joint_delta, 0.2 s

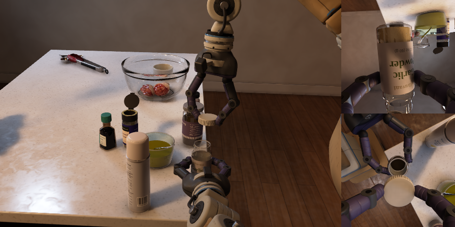R joints 133 33 -115 120 -64 27 -154, 352 -200 226, 7 12 -99, 88 -47 0, 35, tips 0 -25 145, 0 27 146. L joints 37 5 -56 83 -35 2 -59, 364 -173 127, 8 -99 -15, 100 8 3, 37, tips 0 26 145, 0 -28 146. Torso joints 591. Camera 386 536 581, 6 -90 -43, -100 -7 1

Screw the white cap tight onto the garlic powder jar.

R460550502545547419508485t500532485i500453474 L500500500500500500500485t500467484i500548473
